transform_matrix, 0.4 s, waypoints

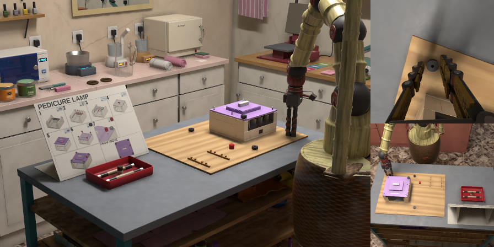R 446 -371 35, 1 -1 -100, -26 97 -1, 35. Base. Camera -692 1731 844, 61 -73 -31, -77 -64 0
matrix: -0.965 -0.260 0.011 0.446 -0.260 0.965 -0.008 -0.371 -0.009 -0.010 -1.000 0.035; gripper: 0.035
base: 0.000 0.000 0.000

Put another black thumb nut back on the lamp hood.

matrix: -0.966 -0.258 0.005 0.446 -0.258 0.966 -0.001 -0.372 -0.005 -0.002 -1.000 0.034; gripper: 0.018
